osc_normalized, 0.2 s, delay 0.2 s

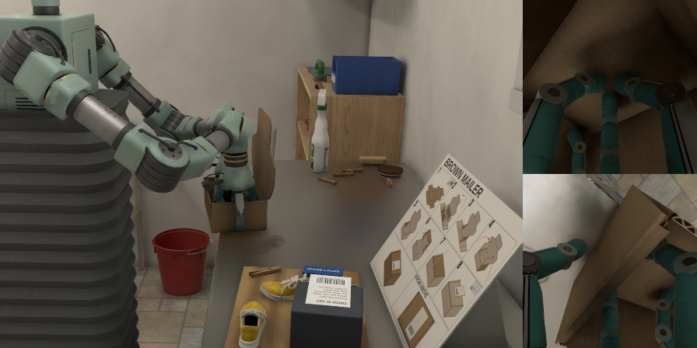R 487 -57 909, 4 4 -100, -17 98 3, 51, tips 0 -35 147, 29 18 147, -28 16 147. L 472 60 898, 7 -15 -99, 9 99 -14, 11, tips 0 13 145, 11 -7 146, -12 -7 147. Base. Camera 532 -1518 1487, 1 95 -30, 100 0 2

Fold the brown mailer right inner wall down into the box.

[0.000, 0.002, 0.000, 0.000, 0.000, 0.000, 0.77, 0.000, -0.092, 0.043, 0.166, 0.094, 0.078, -0.168, 0.096, 0.084, 0.000, 0.002, 0.000, 0.000, 0.000, 0.000, 0.71, 0.000, 0.000, 0.000, 0.000, 0.000, 0.000, 0.000, 0.000, 0.000, 0.000, 0.000, 0.000]
